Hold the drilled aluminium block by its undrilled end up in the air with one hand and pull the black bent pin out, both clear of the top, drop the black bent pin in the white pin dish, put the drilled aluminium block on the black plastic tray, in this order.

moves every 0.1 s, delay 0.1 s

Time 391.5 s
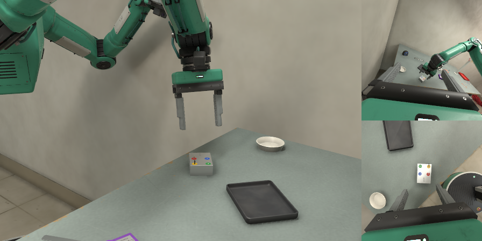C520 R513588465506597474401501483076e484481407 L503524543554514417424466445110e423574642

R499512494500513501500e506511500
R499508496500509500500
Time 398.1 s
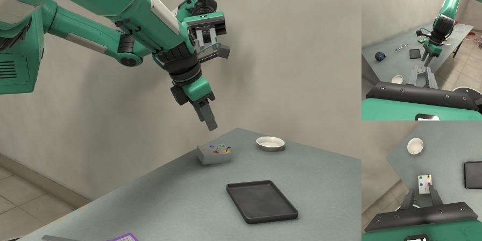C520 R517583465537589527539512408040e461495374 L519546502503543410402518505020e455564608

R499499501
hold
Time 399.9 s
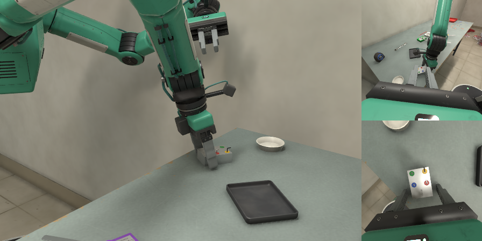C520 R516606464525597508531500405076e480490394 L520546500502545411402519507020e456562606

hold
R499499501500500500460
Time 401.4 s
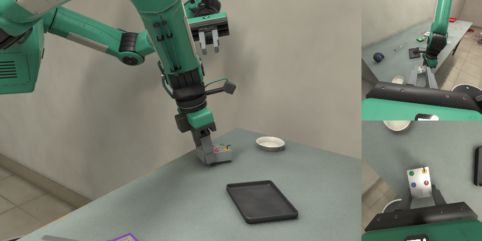C520 R516602464525597508533500405050e477487392 L520547500501545411402520508020e457562605

R500471501502491496500 L500502495501503498500
R500481501502486494500 L501503493502504497500
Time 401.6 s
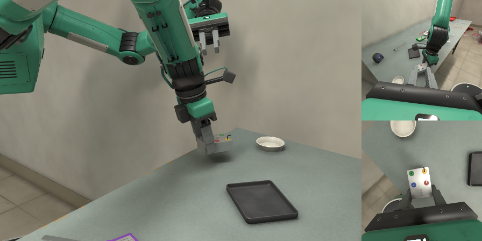C520 R516596464526596510535500406050e475485391 L520547499500546411403520510020e457562605

R501487501502484493500 L503503492503505497500
R502488502502484492500 L503505491503506497500
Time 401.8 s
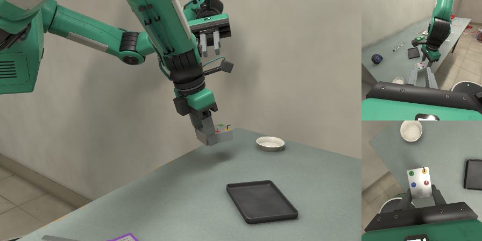C520 R517591464529594515548499412050e470485386 L521548497498548412404522514020e459560602

R501488502502484491500 L503506490503506496500
R501488501502485491500 L503505490503506496500
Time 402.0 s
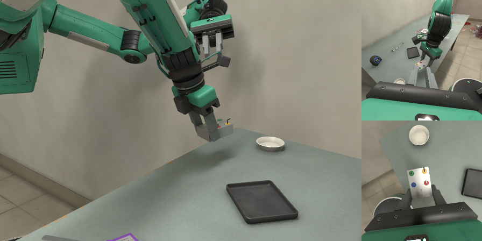C520 R517589465533592521558497419050e467486382 L522550495495550413405524519020e461559599

R500487501501485491500 L503505489503507496500
R500488501501485490500 L503506489503507496500
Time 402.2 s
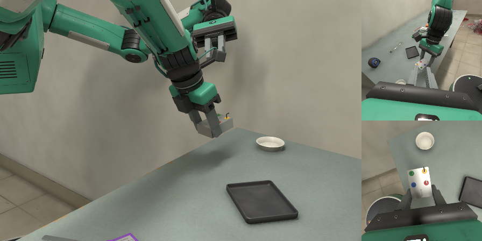C520 R518587465536590525565495424050e465487381 L523551493493551414406526523020e461558597

R501488502501485490500 L502508487503506496500
R501488501501485490500 L502509485503505497500
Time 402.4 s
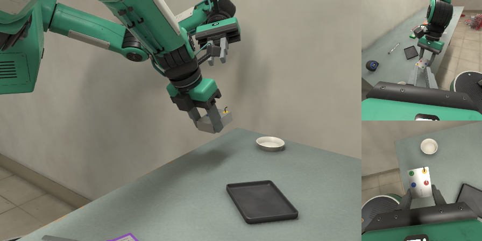C520 R518585465539587530573491432050e462488377 L524552490490553416409528529020e463556593

R500487501500485489500 L500510484503505497500
R500487501500486489500 L499510485502504498500
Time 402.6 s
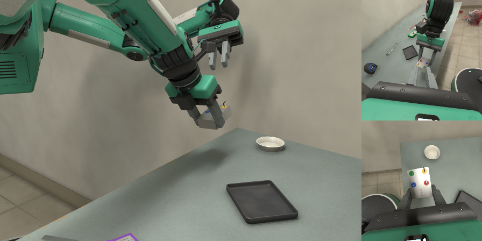C520 R519583465542584535579485441050e458489375 L524555487488556418411530534020e464555590

R500488501500487490500 L498509487501502498500
R500490501500489491500 L497508488
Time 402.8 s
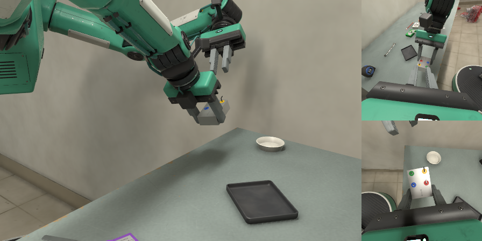C520 R519580465544580539584478450050e455491372 L524557483486557419412530537020e465554586

R500492502500493493500 L497507491
R500494501500496495500 L497505493500501500500
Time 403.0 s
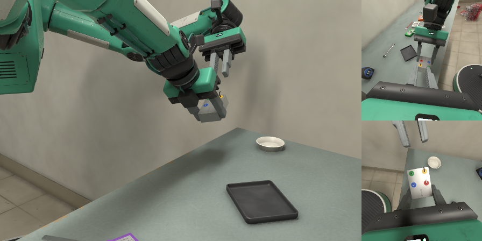C520 R519578465546577543586472458050e453492370 L524559480486558419413531538020e465555584

L497502496
R498498500501499499500 L498501498
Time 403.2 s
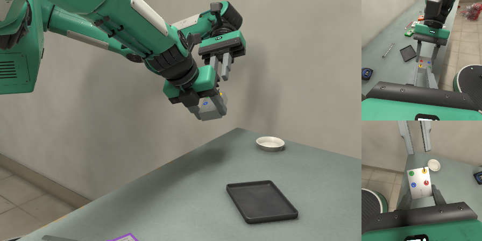C520 R519577465548576545586469461050e452493369 L524561479485558420413531538020e465555583

R498498501
L498499500
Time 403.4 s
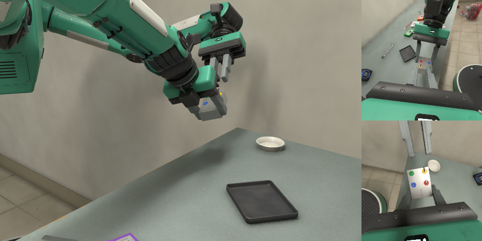C520 R519577465548575546587469461050e451494369 L524561478485558420413531539020e465556582

hold
hold
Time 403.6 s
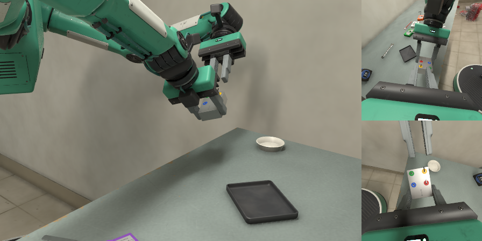C520 R519577465548575546587469461050e451493369 L523561478485558420413531539020e465556582

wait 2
L498498501
L497497502
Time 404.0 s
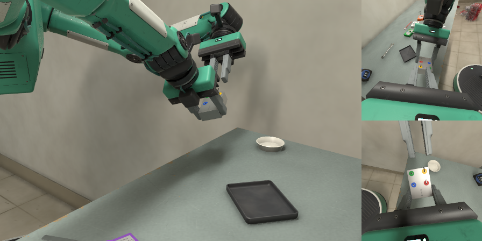C520 R519577465548575546587469461050e451493369 L523561478485558420413531539020e465556582

hold
hold
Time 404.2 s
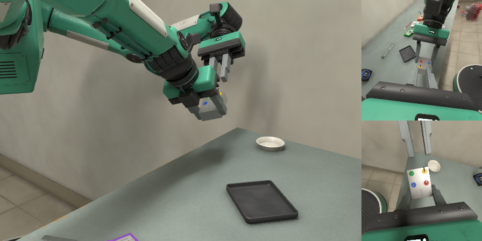C520 R519577466548575546587469461050e451493369 L523561478485558420413531539020e465556583

hold
L499502495501500499500
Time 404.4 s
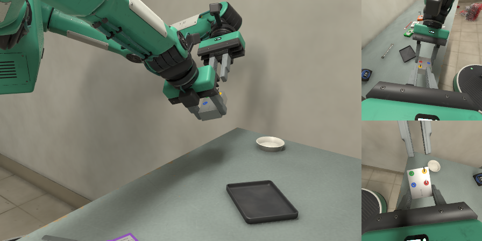C520 R519577466548575546587469461050e451493369 L523561478485558420413531539020e465556583

L498504490
R499498500500500500500 L497506486
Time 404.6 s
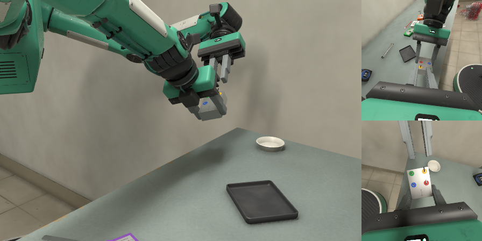C520 R519577466548575546587469461050e451493369 L523562476485558420413532539020e465555582

L497508485
L497507487501501500500
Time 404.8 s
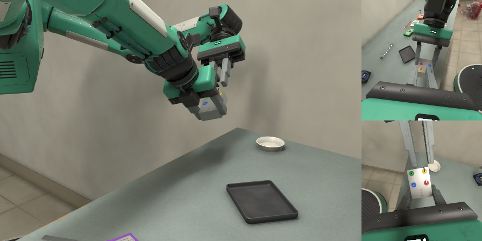C520 R520577465548575546587469461050e451493369 L523563473485559420413532539020e465556580

L497504492
L497501496
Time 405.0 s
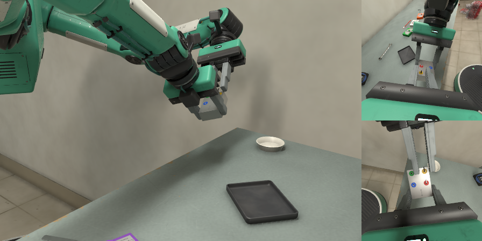C520 R520577465548575546587469461050e451493369 L522565470485559421414531540020e465556577

L498500500
hold
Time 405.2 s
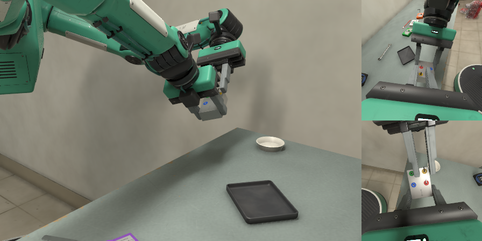C520 R520577465548575546587469461050e451493369 L522565470485559421414531540020e465556576

L499499501500500500480
hold
hold
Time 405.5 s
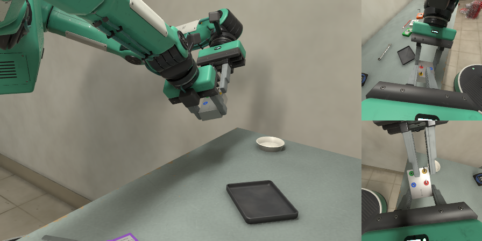C520 R520577465548575546587469461050e451493369 L522566470485559421414531540019e465556576

hold
hold
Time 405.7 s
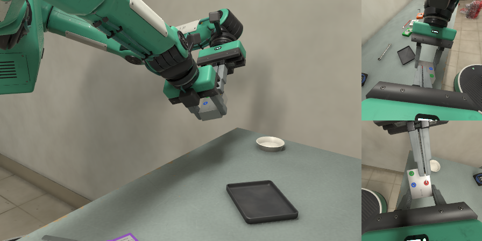C520 R520577465548575546587469461050e451493369 L522566470485559421414531540001e465556576

hold
L497496500
L496494500
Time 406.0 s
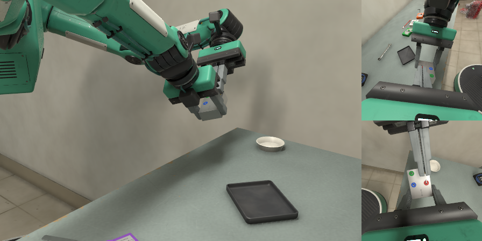C520 R520577465548575546587469461050e451493369 L522566470485559421414531540001e465556576

L495492499
L495492499
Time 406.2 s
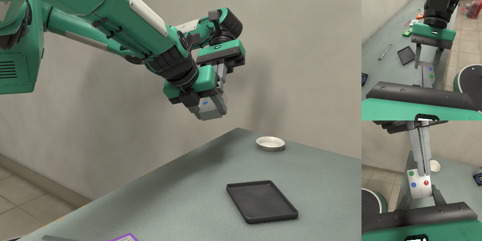C520 R519577465548575546587469461050e451493369 L522564470485559421414531540001e465555576

L495492499
L496492499
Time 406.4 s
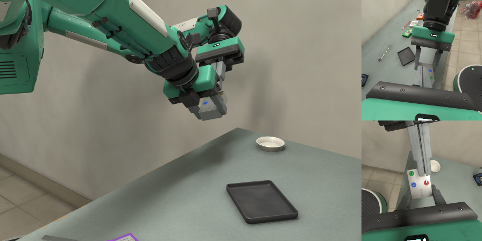C520 R519577465548575546587469461050e451493369 L521563469485559421414531540001e465555577

L495491499
L494491498
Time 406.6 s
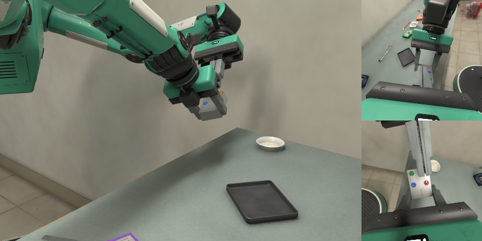C520 R520577465548575546587469461050e451493369 L520562469485559421414531540001e466554577

L494491498
L495491498
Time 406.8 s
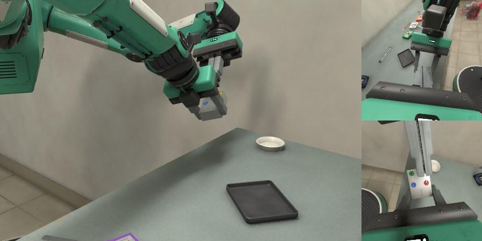C520 R520577465548575546587469461050e451493369 L519560468485559421414531540001e466554577

L496493500
hold
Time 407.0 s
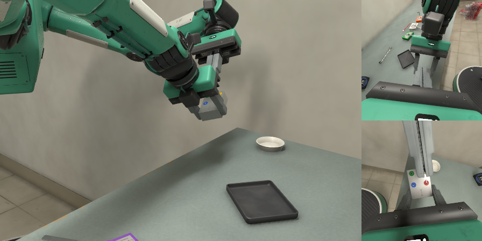C520 R520577465548575546587469461050e451493369 L518558468485559421414531540001e466553577

L499499501
hold
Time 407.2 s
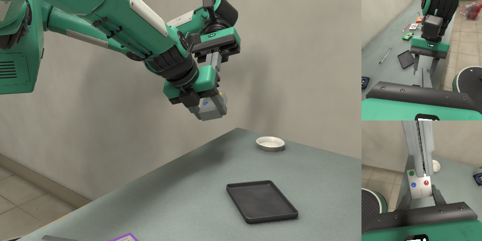C520 R520577465548575546587469461050e451493369 L518558468485559421414531540001e466553577

Re502496503 L499499500499499500500
R499499497500502501500 L501499501499498500500
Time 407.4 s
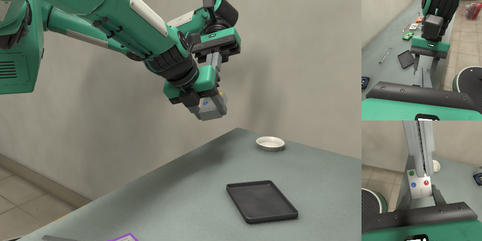C520 R520577465548575546587469461050e451492369 L518558468485559421413531539001e466553577

R501500493500504502500 L504499503499496501500
R503503487500508504500 L510500505499493502500
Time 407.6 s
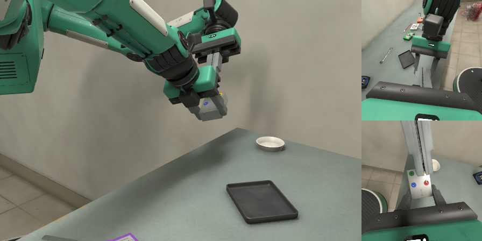C520 R520577464548576545586470460050e451492369 L519558468486559420413531538001e466554577

R505505481500512506500 L515502506499489504500
R506505477500515507500 L519504508498486505500
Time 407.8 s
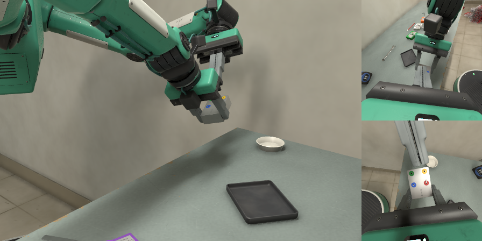C520 R521579460548578540583474451050e450493369 L523558469491557419409528529001e466554578

R507505475500516508500e498498499 L521506509498485505500
R507505474500516508500e499496501 L522510509498484505500
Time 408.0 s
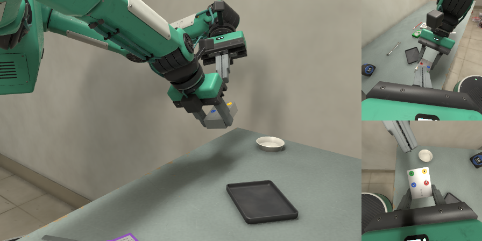C520 R522580455547581536580478444050e449493368 L527559470497556417406525521001e466555579

R506505475500516508500e500496502 L522513509498484506500
R506506475500516508500 L522516510498484506500
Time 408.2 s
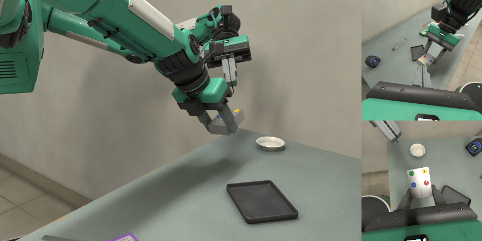C520 R524582450546584530573483434050e449492368 L532562472504555417403521509001e465556580

R507506474500516508500 L522518509498484505500
R506506474500516508500 L522520510498484505500e496511498
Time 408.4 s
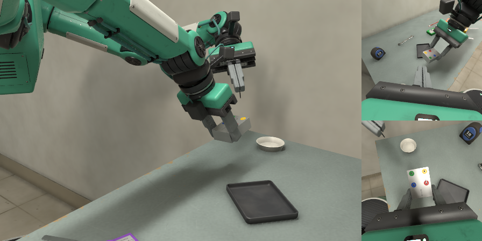C520 R526584444544586525566488426050e449492368 L537566474512554417401517497001e464558581

R506505475500516508500 L522520510498484505500
R506504475499516508500 L522520510498484505500
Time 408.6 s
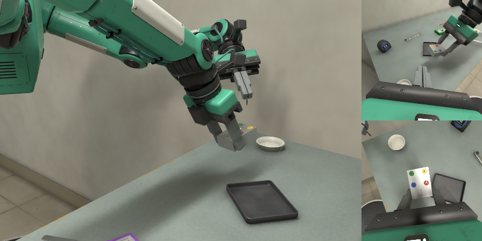C520 R528586438541589520557492418050e449492368 L543571476519554418402512485001e463560582

R506505475499516508500 L522522510498484506500
R505505475500516507500 L522525510498486505500
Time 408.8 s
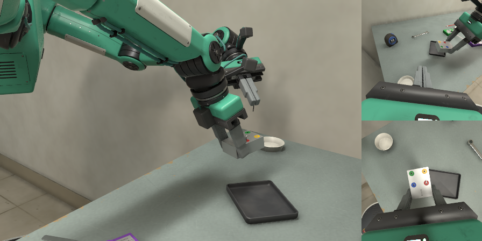C520 R529587432537592514546495412050e449491369 L548576478527554420404508473001e462562581

R505506475500516507500 L521528510499487504500
R506511473500514507500 L517529509499490503500
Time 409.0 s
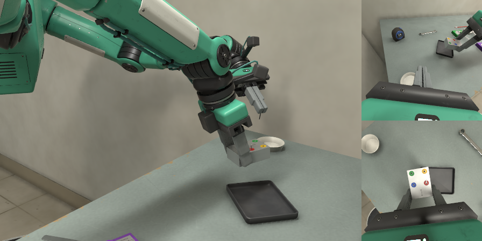C520 R531589427533594510535498406050e450491369 L553582480533554422407504463001e462563580

R507515474500512506500 L513527507499493502500
R505515480500508504500 L509520505500495501500
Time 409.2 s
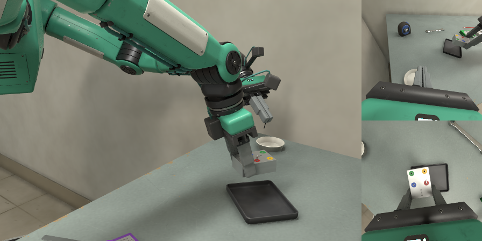C520 R533593420527596507524500403050e452492370 L558590482537554425410501456001e461566578

R503510487499504502500 L505512503500497501500
R500503494 L501505502
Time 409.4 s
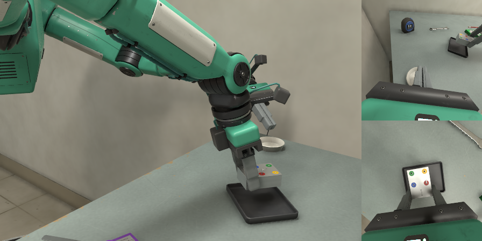C520 R534596417525597506521500402050e453493370 L559593482539554426411500454001e461566577

hold
R498497501500500499500
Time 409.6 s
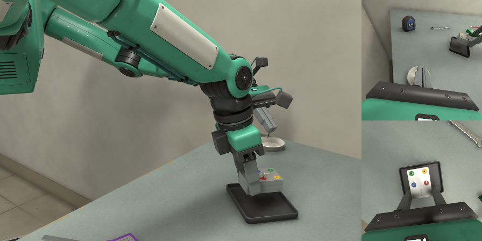C520 R534596416525597505520500402050e453493370 L560594482539554426411500454001e461566576

hold
L499499501
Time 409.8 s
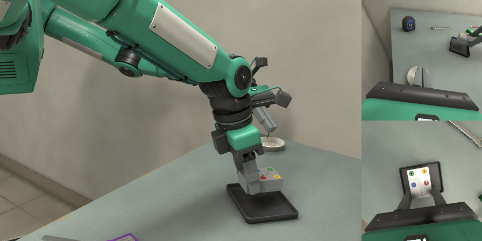C520 R534596416526597505520500402050e453493370 L559594482539554426411500454001e461566576

L499503501
L500507500
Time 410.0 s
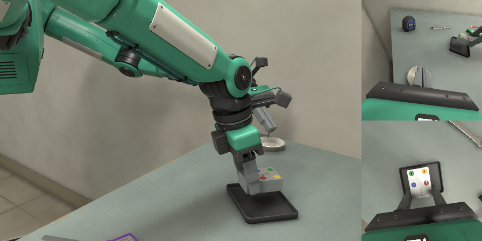C520 R534596416526597505520500402050e453493370 L560594483539554426411500454001e461566576

L500509500
L500508500
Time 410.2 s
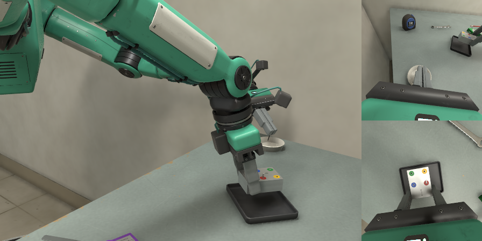C520 R534596416526597505520500402050e453493370 L560596482539554426411500454001e460567575

L500504501
L499500501500500500519
